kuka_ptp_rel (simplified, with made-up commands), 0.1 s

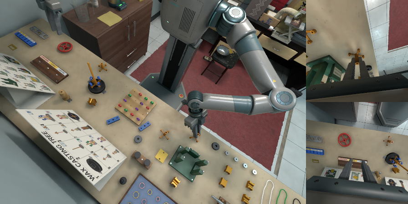R joints 93 77 -84 104 -92 89 -153, 574 -526 1075, 18 0 -98, 0 100 0, 35. L joints 74 61 -97 122 -128 100 -38, 510 441 888, 12 49 -87, -97 23 0, 15. Torso joints 759. Base. Camera 906 287 1696, -44 -18 -88, -58 81 12

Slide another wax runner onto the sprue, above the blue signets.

L: PTP_REL {A1 0.68, A2 0.33, A3 0.37, A4 0.69, A5 0.73, A6 0.71, A7 -0.15}
L: GRIP(0.0)
